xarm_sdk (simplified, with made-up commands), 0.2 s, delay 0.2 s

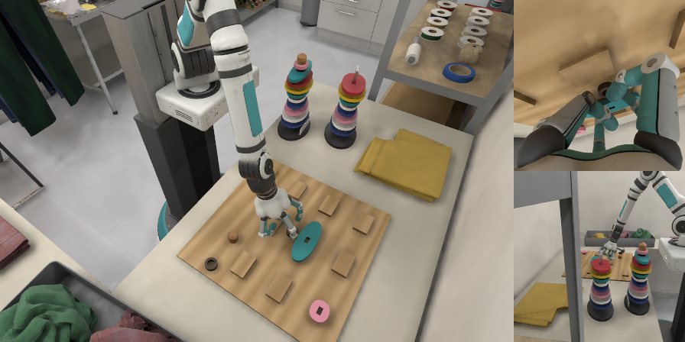R 510 -188 38, 31 8 -95, 92 24 32, 72, tips 0 28 100, 26 -8 108, 30 42 146, -31 42 147, -26 -8 108. Base. Camera 719 -626 842, -37 54 -76, 83 56 0
arm.set_servo_cartesian([510.5, -188.1, 37.9, 161.0, 0.0, 104.6])
arm.set_gripper_position(385)
arm.move_thumb(0.0, 28.3, 99.8)
arm.move_index(25.9, -8.1, 108.2)
arm.move_middle(30.0, 41.7, 146.5)
arm.move_ring(-30.6, 41.7, 146.6)
arm.move_little(-25.9, -8.5, 108.2)
base.move(0.0, 0.0, 0.0)

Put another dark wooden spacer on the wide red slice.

arm.set_servo_cartesian([510.0, -188.4, 14.6, 161.0, 0.0, 104.6])
arm.set_gripper_position(384)
arm.move_thumb(0.0, 27.6, 100.2)
arm.move_index(25.4, -8.0, 109.0)
arm.move_middle(30.3, 42.1, 146.7)
arm.move_ring(-30.8, 42.1, 146.8)
arm.move_little(-25.2, -8.0, 108.7)
base.move(0.1, -0.1, 0.0)
